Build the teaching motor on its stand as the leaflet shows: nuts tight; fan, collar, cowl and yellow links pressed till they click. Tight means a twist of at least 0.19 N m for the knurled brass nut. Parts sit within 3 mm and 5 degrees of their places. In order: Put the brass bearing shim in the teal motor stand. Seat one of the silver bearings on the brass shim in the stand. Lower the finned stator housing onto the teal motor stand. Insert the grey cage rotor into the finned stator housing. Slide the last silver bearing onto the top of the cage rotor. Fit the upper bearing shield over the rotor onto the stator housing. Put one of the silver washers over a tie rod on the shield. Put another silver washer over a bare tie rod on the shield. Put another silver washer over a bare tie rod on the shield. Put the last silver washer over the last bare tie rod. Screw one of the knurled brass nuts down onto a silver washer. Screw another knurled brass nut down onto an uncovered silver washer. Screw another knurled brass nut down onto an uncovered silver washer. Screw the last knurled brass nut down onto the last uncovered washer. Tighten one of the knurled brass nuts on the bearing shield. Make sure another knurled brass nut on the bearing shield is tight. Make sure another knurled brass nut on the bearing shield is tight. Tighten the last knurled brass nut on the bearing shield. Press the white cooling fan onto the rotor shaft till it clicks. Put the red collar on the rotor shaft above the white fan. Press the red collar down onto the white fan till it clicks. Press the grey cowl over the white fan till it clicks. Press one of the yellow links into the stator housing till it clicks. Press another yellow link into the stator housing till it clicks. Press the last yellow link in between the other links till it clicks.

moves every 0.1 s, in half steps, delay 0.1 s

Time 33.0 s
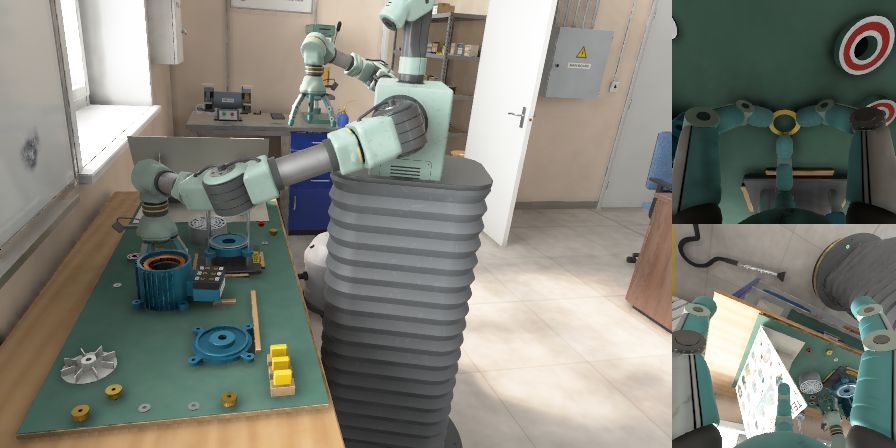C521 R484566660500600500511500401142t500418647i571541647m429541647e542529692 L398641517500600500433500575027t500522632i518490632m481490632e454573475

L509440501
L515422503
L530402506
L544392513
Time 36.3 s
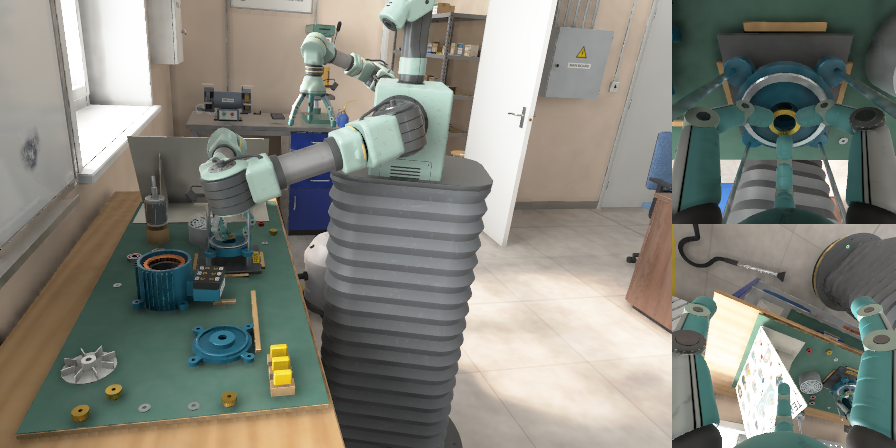C521 R484566660500600500512500401142t500418647i571541647m429541647e542529692 L439624531500600500433500575027t500522632i519490632m481490632e456568463

hold
L501502498
L501508498
L502514497
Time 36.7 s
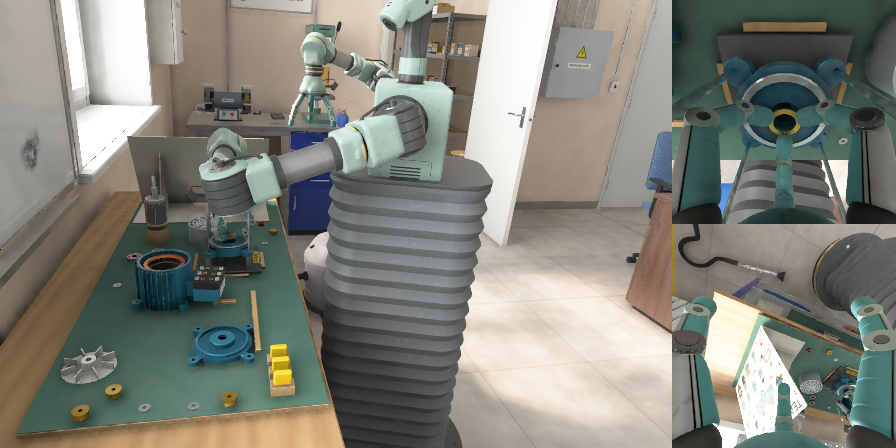C521 R484566660500600500511500401142t500418647i571541647m429541647e542529692 L439624532500600500433500575027t500522632i519490633m481490632e456568463

L502514497t500498499i496502498m504502498
L502510497t500499500i499501500m501501500
Lt500501500i501500500m499500500
Lt500502500i502499500m498499500
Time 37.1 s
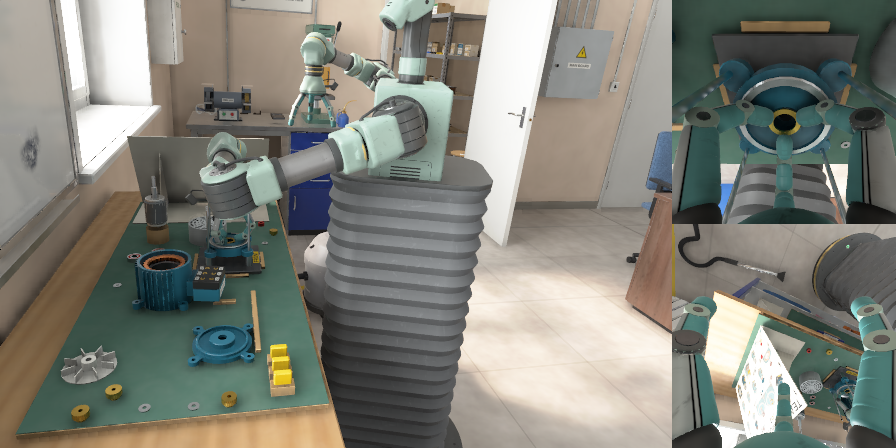C521 R484566660500600500511500401142t500418647i571541647m429541647e542529692 L439626531500600500433500575027t500523632i519490633m481490633e456570463

Lt500504500i504498500m497498500
Lt500504500i504497500m496497500
hold
hold
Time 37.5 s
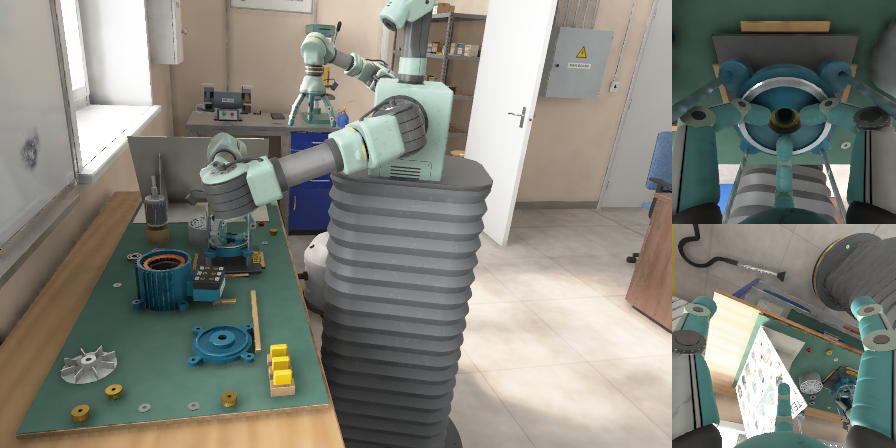C521 R484566660500600500511500401142t500418647i571541647m429541647e542529692 L439627531500600500433500575036t500527632i522488632m478487632e456570463

hold
Li501500500
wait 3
L503472499
L503446499
L501418498i501499500
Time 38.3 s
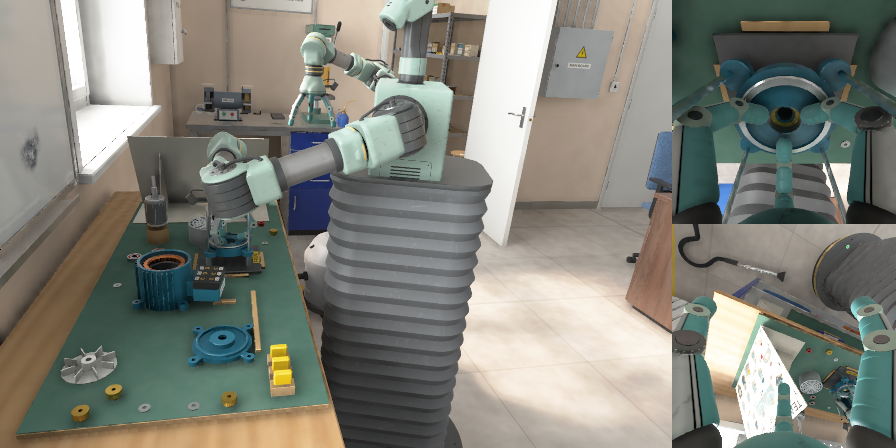C521 R484566660500600500511500401142t500418647i571541647m429541647e542529692 L439625531500600500433500575038t500527632i523488632m477487632e456570463

L502408497
L502402497i500499500
L502400497
L501400498
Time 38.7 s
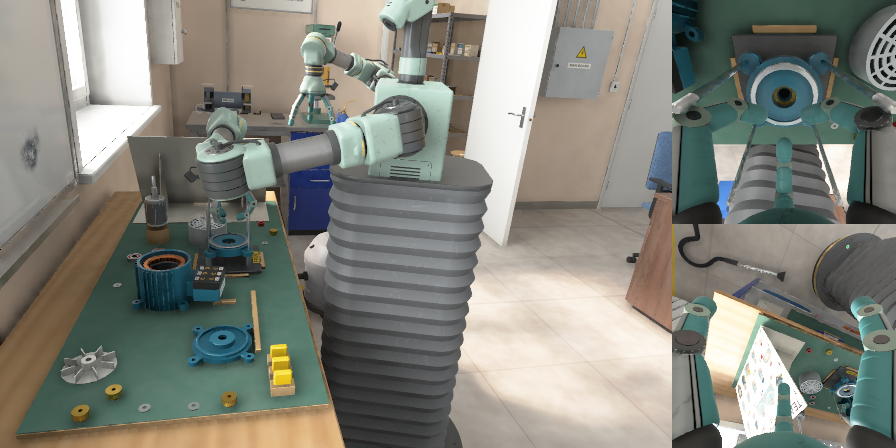C521 R484566660500600500511500401142t500418647i571541647m429541647e542529692 L439610531500600500433500575038t500527632i524487632m477487632e454560463

L494406498t500504500i503498500m496497500
L462430503500496500500e489456517
L422458508500492500500i503498500
L387486513500488500500
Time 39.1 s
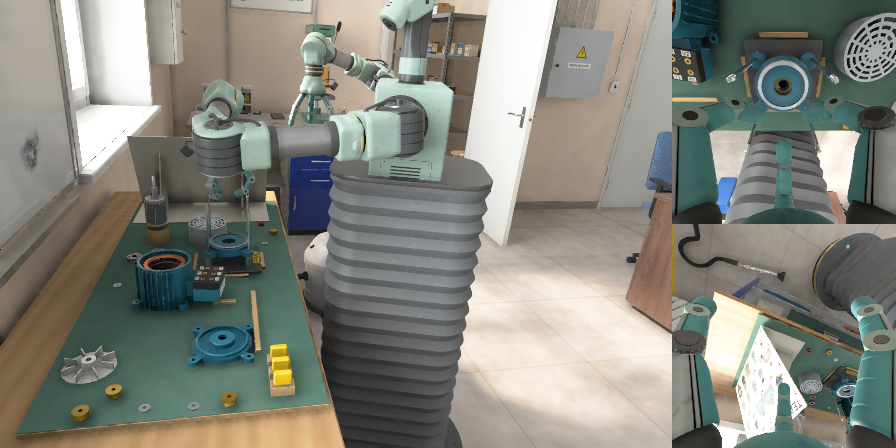C521 R484566660500600500511500401142t500418647i571541647m429541647e542529692 L436595532500600500433500574045t500531632i526485633m474485632e452550464

L370504514500488500500
L366516513500488500500
L367526514500488500500
L373540513501486503500
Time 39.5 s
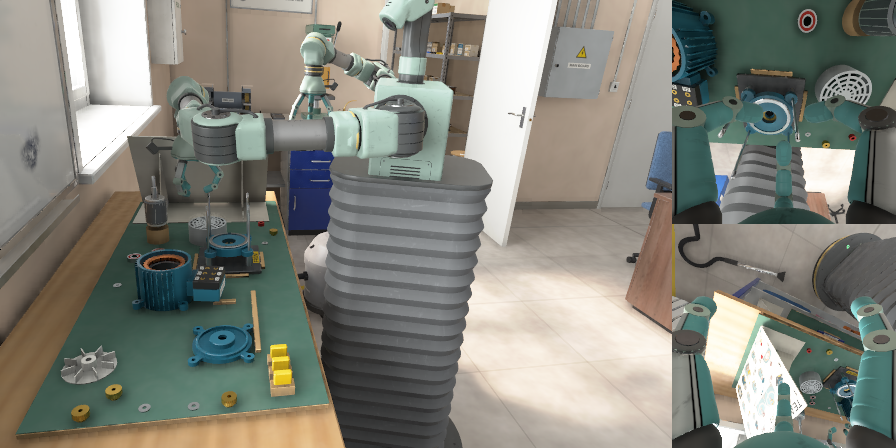C521 R484566660500600500511500401142t500418647i571541647m429541647e542529692 L414596535501600500428501569047t500531632i527484633m473484632e449546473

L383556513501486503500
L402584509499488504500
L428604507501488503500
L458620501501488503500
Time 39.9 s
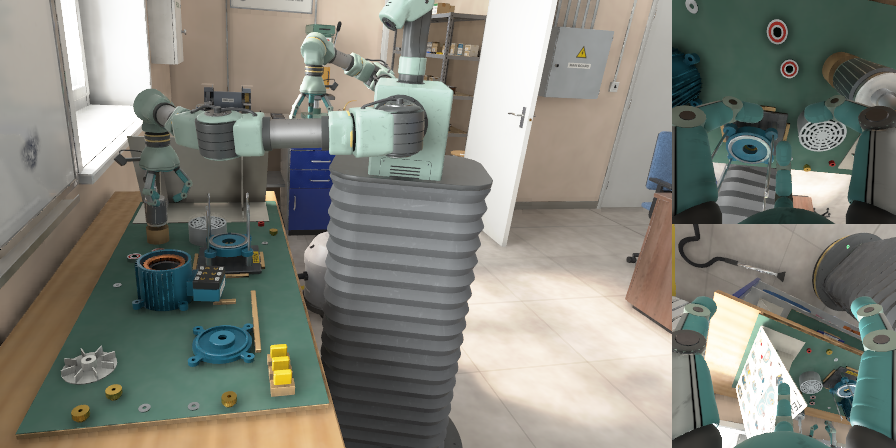C521 R484566660500600500511500401142t500418647i571541647m429541647e542529692 L394607537501600500422501563047t500531632i527484633m473484632e447548488

L482618498501488503500
L498602496499488504500
L504576498499488502500
L504544498
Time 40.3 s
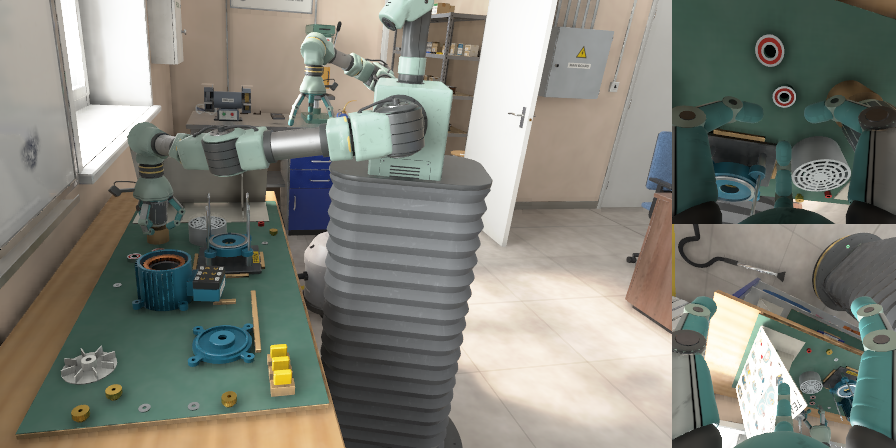C521 R484566660500600500511500401142t500418647i571541647m429541647e542529692 L390626538501600500418500557047t500531632i527484633m473484632e448559497

hold
L504504498501498503500
L504498498
hold
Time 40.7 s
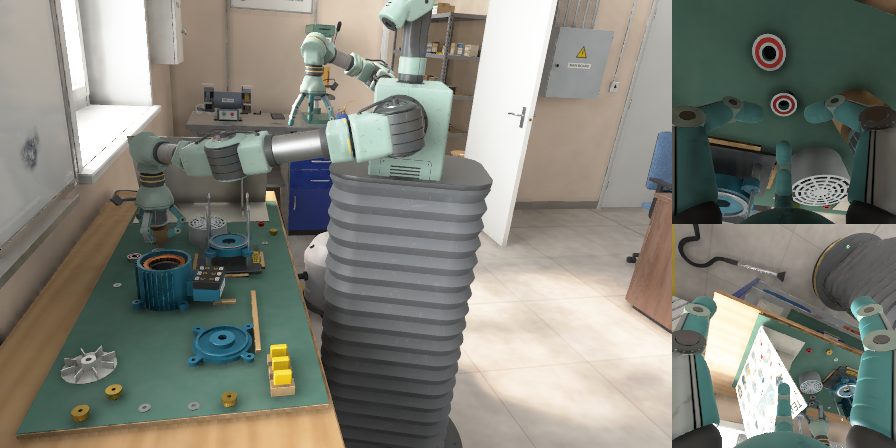C521 R484566660500600500511500401142t500418647i571541647m429541647e542529692 L390630538500600500416500555047t500531632i527484633m473484632e449562498

hold
L504512498
L504528498
L504544498
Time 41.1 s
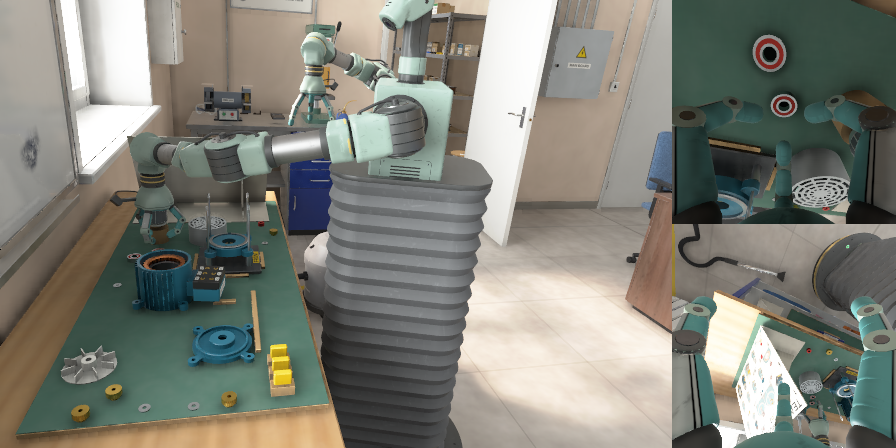C521 R484566660500600500511500401142t500418647i571541647m429541647e542529692 L390631538500600500416500555047t500531632i527484633m473484632e449562498

L504548498
L504544498500500500500
L506536499
L504520498
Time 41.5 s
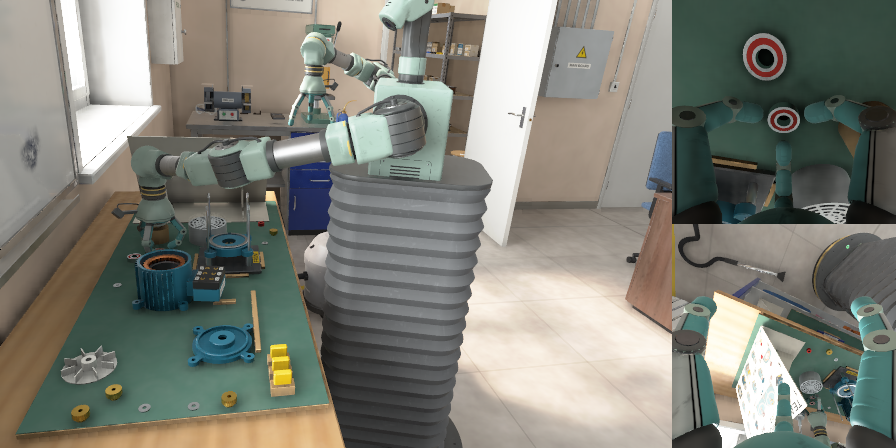C521 R484566660500600500511500401142t500418647i571541647m429541647e542529692 L390639538500600500416500555047t500531632i527484633m473484632e450566502

L505508496
hold
Lt500497500i496502500m503502500
Lt500489500i490505500m509506500
